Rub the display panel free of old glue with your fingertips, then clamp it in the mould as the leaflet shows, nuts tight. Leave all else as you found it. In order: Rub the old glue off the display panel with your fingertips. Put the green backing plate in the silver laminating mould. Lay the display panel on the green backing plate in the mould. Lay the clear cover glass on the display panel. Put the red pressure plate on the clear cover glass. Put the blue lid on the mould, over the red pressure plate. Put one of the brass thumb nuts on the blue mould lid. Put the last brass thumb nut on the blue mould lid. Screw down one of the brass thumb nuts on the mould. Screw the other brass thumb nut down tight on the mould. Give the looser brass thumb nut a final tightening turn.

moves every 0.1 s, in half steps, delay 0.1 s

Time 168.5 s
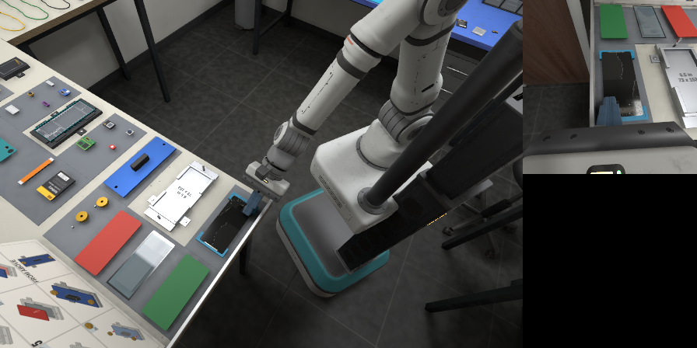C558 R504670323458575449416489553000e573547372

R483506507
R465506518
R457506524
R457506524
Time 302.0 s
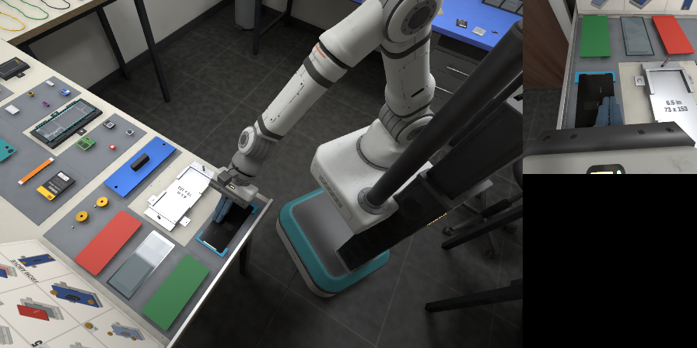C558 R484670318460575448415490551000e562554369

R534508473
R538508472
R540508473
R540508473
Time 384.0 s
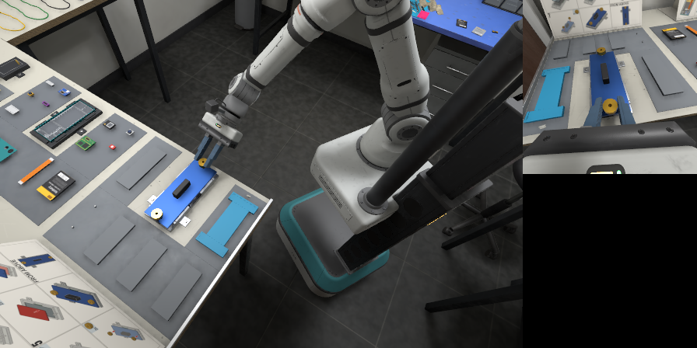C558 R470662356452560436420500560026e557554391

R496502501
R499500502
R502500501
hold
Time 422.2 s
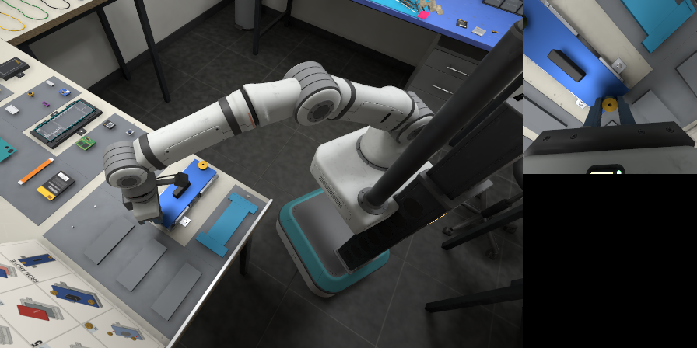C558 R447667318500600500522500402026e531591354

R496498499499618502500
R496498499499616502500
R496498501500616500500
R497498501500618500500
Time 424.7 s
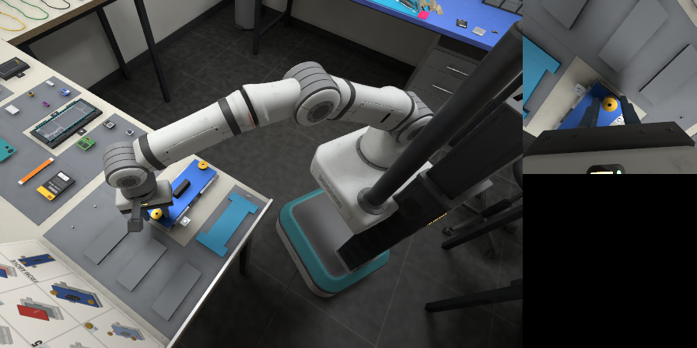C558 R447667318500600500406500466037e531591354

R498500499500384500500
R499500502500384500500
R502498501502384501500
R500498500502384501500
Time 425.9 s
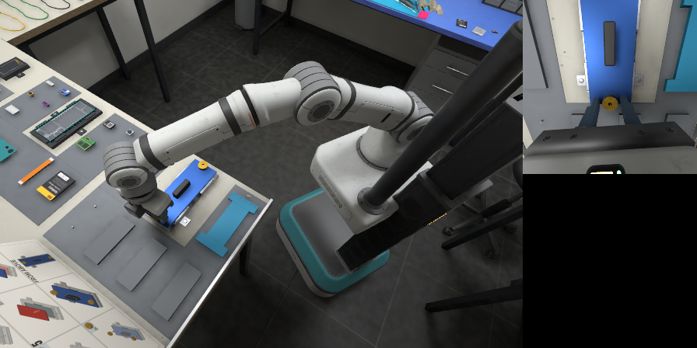C558 R447667318499600500593501464037e531591354

R499498502500384500500
R500498500502384501500
R500500500502384501500
R500500500500384500500
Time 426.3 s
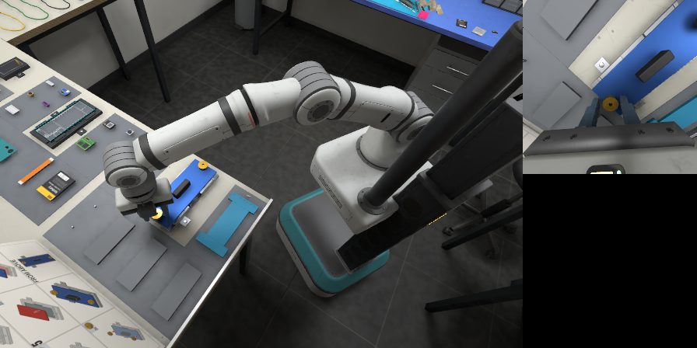C558 R447667318500600500590500543037e531591354

R500500500500384500500
R500500500500386500500
R502498501502386501500
R500498500502384501500
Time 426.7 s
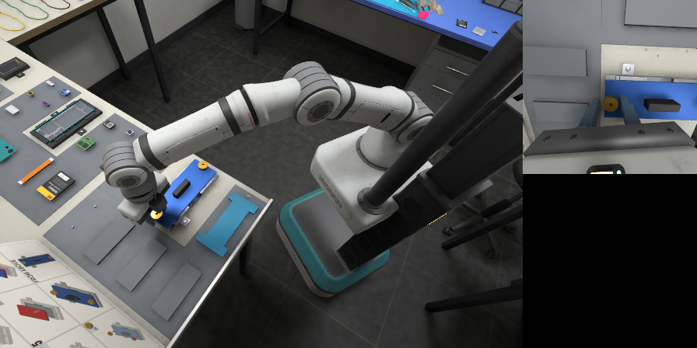C558 R447667318500600500532500595037e531591354

R500500500500404500500
R500500500500446500500
hold
hold
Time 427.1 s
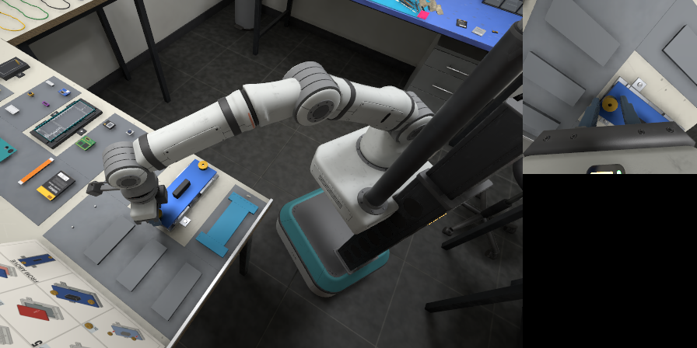C558 R447667318500600500478500598037e531591354

hold
R500500500500500500463
hold
hold
hold
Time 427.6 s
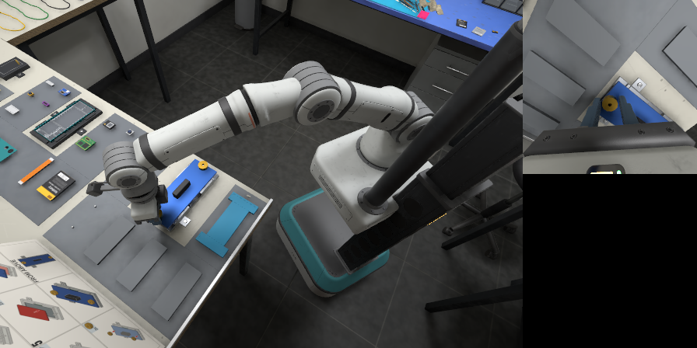C558 R447667318500600500478500598029e531591354

hold
hold
R500500500500522500500
R500500500498564499500
R500500500498598499500
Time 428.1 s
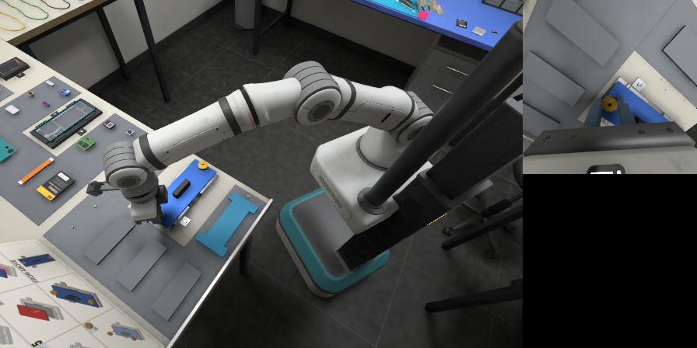C558 R447667318500600500483500598027e531591354

R500500500498614499500
R500500500500616500500
R500500500500616500500
R501500498497616501500
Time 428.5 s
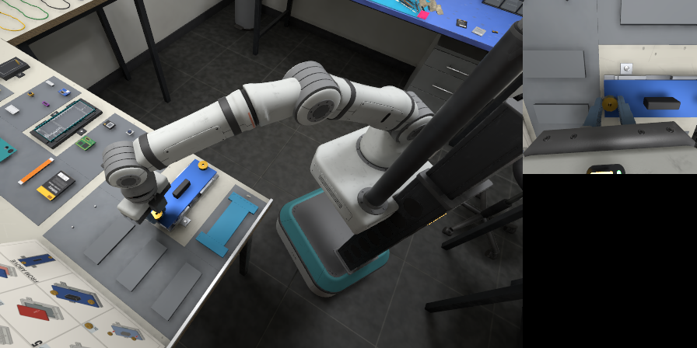C558 R447667318500600500553500585027e531591354

R501500498497616501500
R499500497498616499500
R499500497498616499500
R499500497498616499500
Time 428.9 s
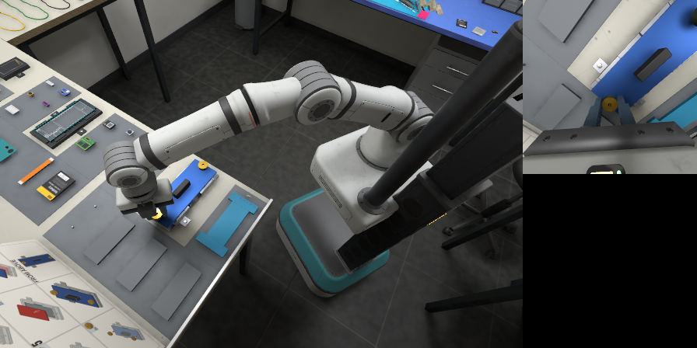C558 R447667318500600500598500520027e531591354

R499500497500616500500
R499500497499616502500
R498500499497616501500
R498500499497602501500
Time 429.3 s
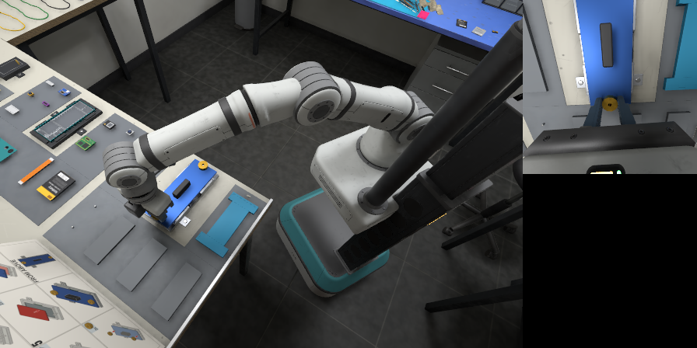C558 R447667318500600500582500442027e531591354

R498500499500574500500
R498500499500550500500
R498500499500540500500
R498500499499538502500
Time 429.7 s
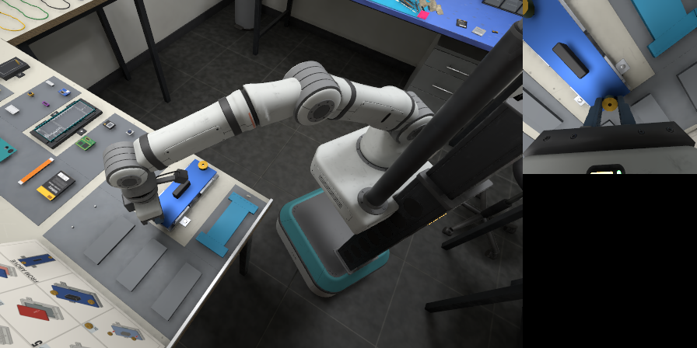C558 R447667318500600500539500408027e531591354

R498500499499538502500
R498500499497552501500
R498500499498580499500
R498500499498604499500
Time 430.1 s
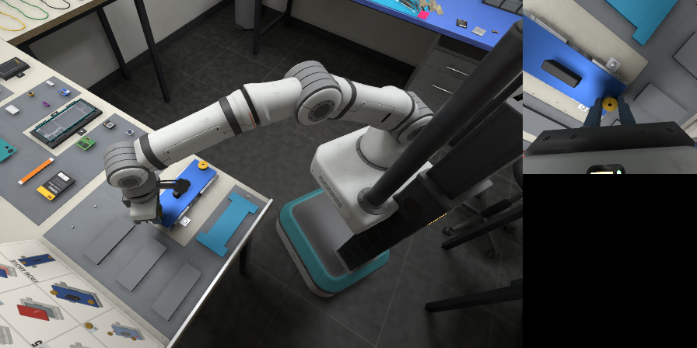C558 R447667318500600500509500400027e532591354

R498500499498614499500
R498500499499616502500
R497500501499616502500
R497500501497616501500
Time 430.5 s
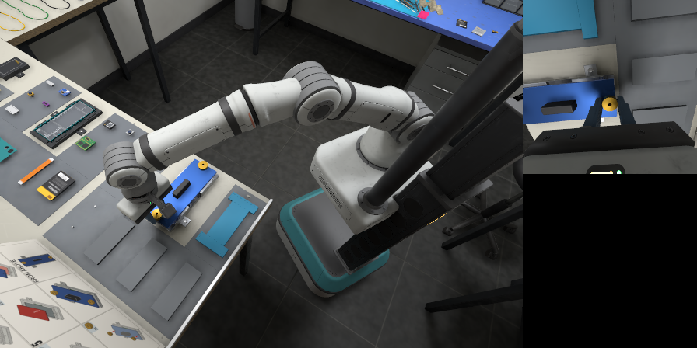C558 R447667318500600500438500421027e531591354

R497500501497616501500
R497500501498596499500
R497500501500554500500
hold
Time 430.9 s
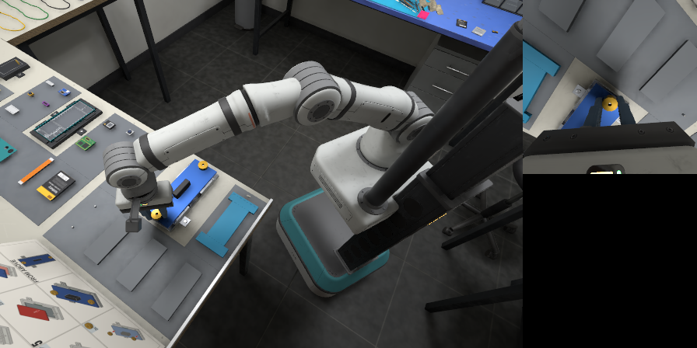C558 R447667318500600500401500486027e531591354

hold
hold
R500500500500500500500
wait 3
R500500500500500500510
hold
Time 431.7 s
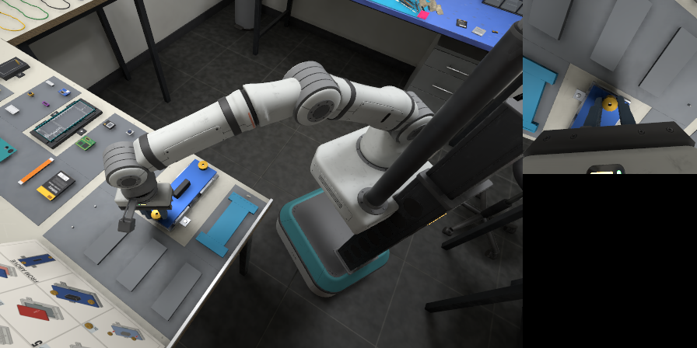C558 R447667318500600500400500494027e531591354

hold
hold
hold
hold
R500500500500486500500
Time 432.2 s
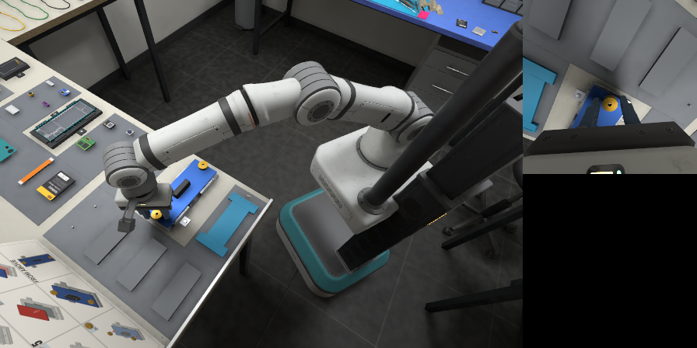C558 R447667318500600500400500495037e531591354

R499500502500444500500
R499500502500406500500
R500500500500388500500
R500500500500384500500
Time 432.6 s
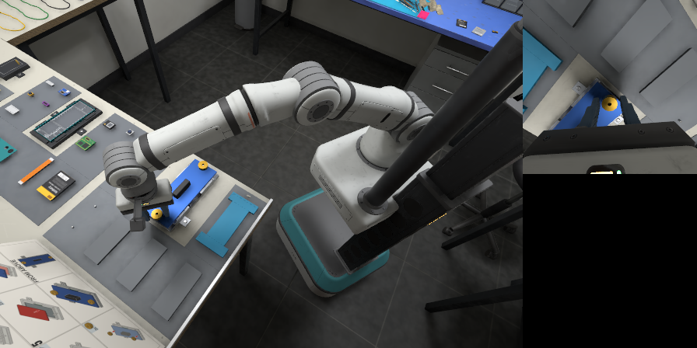C558 R447667318500600500408500461037e531591354

R500500500500384500500
R500500500500384500500
R500500500502384501500
R500498500502384501500
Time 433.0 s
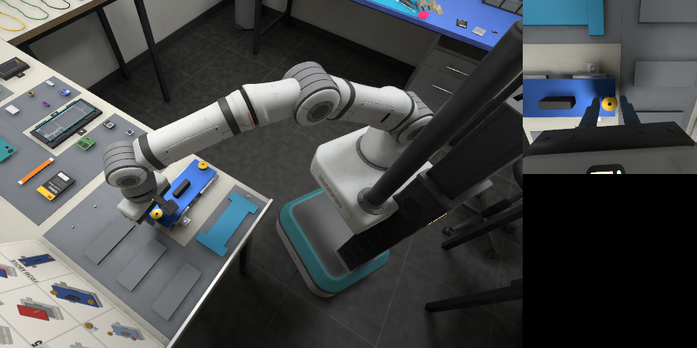C558 R447667318500600500464500407037e531592354

R500498500500384500500
R500500500500384500500
R500500500500384500500
R500500500500384500500
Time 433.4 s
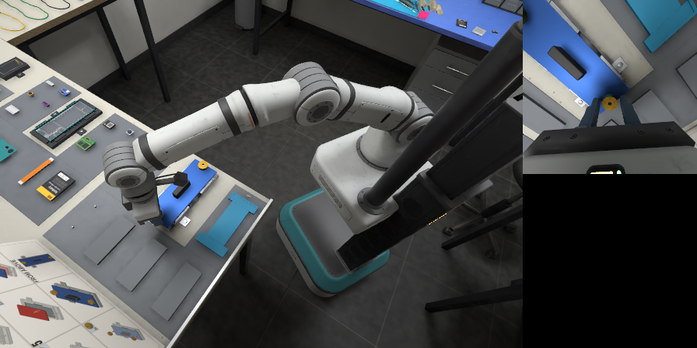C558 R447667318500600500543500410037e531592354

R500498500500384500500
R500500500500386500500
R500500500500386500500
R502500501500384500500
